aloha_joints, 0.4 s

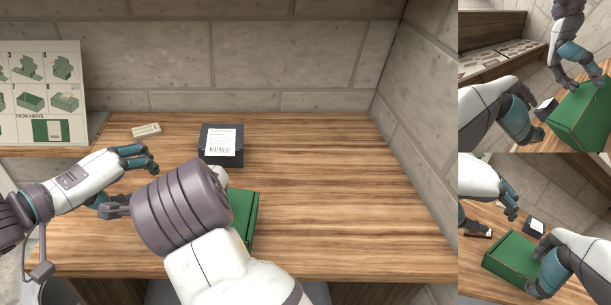R joints 23 19 -35 126 -2 -89 37, 553 -37 926, 10 1 -99, 99 6 10, 52, tips 21 21 153, 29 94 155, 5 94 154. L joints 9 40 -28 126 -6 -30 33, 585 115 952, 64 -19 -74, -64 40 -65, 52, tips 21 -21 153, 29 -94 155, 6 -94 154. Torso joints 554. Base. Camera 236 -166 1379, 73 20 -65, 25 -97 -1
[0.161, 0.696, -0.487, 2.195, -0.103, -0.515, 0.570, 0.44, 0.021, -0.021, 0.153, 0.029, -0.094, 0.155, 0.006, -0.094, 0.154, 0.397, 0.329, -0.612, 2.195, -0.031, -1.553, 0.642, 0.44, 0.021, 0.021, 0.153, 0.029, 0.094, 0.155, 0.005, 0.094, 0.154, 0.554, 0.000, 0.000, 0.000]

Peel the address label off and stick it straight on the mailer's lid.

[0.160, 0.696, -0.488, 2.194, -0.103, -0.515, 0.570, 0.43, 0.021, -0.022, 0.153, 0.030, -0.094, 0.155, 0.006, -0.093, 0.154, 0.447, 0.357, -0.614, 2.125, -0.047, -1.290, 0.611, 0.36, 0.022, 0.027, 0.153, 0.029, 0.088, 0.154, 0.006, 0.090, 0.154, 0.554, 0.000, 0.000, 0.000]
